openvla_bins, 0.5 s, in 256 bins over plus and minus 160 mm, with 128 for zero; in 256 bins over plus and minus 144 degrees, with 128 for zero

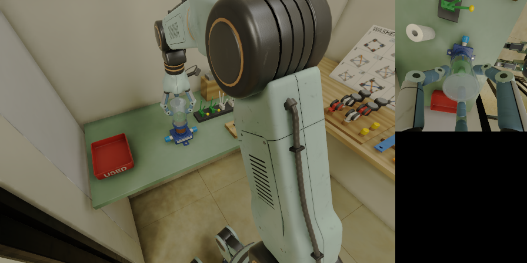R -70 -85 665, 0 68 73, 18 72 -67, 50, tips 0 -33 146, 29 17 145, -28 17 146. Camera 583, 0 -68 -73

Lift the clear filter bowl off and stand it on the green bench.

123 88 87 128 128 128 63 128 128 128 128 128 128 127 127 129
